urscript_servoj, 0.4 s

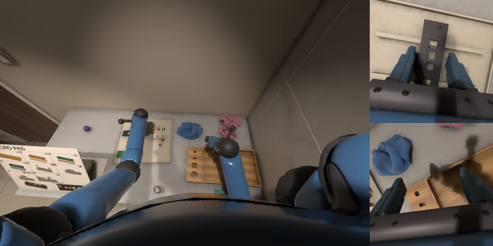R joints -6 -23 140 -8 -88 -145, 384 -214 162, 49 -9 -87, -47 -86 -18, 94. L joints -6 23 64 -30 -87 -91, 587 275 31, 7 49 -87, 99 -13 0, 54. Torso joints 708. Base. Camera 99 -10 840, 53 -7 -84, -14 -99 0
servoj([-0.1069, -0.3928, 2.4386, -0.1378, -1.5375, -2.5236]) # right
rq_move(0) # right
servoj([-0.1006, 0.4096, 1.1236, -0.5152, -1.5190, -1.5805]) # left
rq_move(109) # left
set_torso([0.708])
set_base([0.000, 0.000, 0.0000])

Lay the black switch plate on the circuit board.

servoj([-0.1005, 0.4090, 1.1252, -0.5149, -1.5208, -1.5798]) # left
rq_move(170) # left
set_base([0.000, 0.000, -0.0001])
